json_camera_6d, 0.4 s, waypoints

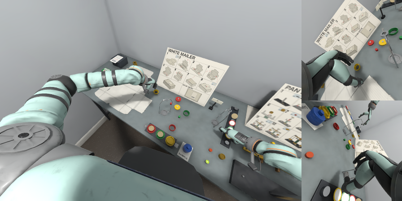R 405 188 555, 14 29 95, -64 -71 31, 30, tips 13 10 91, 13 69 92, 5 36 62. L 2 -66 659, 2 57 82, -69 59 -40, 53, tips 13 -6 104, 17 -72 105, 3 -72 105. Base. Head 17 52. Camera 657, -2 -58 -82
{"right": {"position": [0.405, 0.188, 0.555], "rotation": [-0.758, 0.647, -0.082, -0.637, -0.707, 0.308], "gripper": 0.030, "thumb": [0.013, 0.010, 0.091], "index": [0.013, 0.069, 0.092], "middle": [0.005, 0.036, 0.062]}, "left": {"position": [0.002, -0.066, 0.659], "rotation": [0.719, 0.562, -0.409, -0.695, 0.595, -0.404], "gripper": 0.053, "thumb": [0.013, -0.006, 0.104], "index": [0.017, -0.072, 0.105], "middle": [0.003, -0.072, 0.105]}, "base": [0.000, 0.000, 0.000], "head": [0.299, 0.901]}

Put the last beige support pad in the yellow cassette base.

{"right": {"position": [0.486, 0.153, 0.580], "rotation": [-0.686, 0.724, 0.077, -0.682, -0.676, 0.280], "gripper": 0.030, "thumb": [0.013, 0.010, 0.091], "index": [0.013, 0.069, 0.092], "middle": [0.005, 0.036, 0.062]}, "left": {"position": [0.002, -0.067, 0.659], "rotation": [0.719, 0.562, -0.408, -0.695, 0.595, -0.405], "gripper": 0.053, "thumb": [0.013, -0.006, 0.104], "index": [0.017, -0.072, 0.105], "middle": [0.003, -0.073, 0.105]}, "base": [0.000, 0.000, 0.000], "head": [0.303, 0.893]}
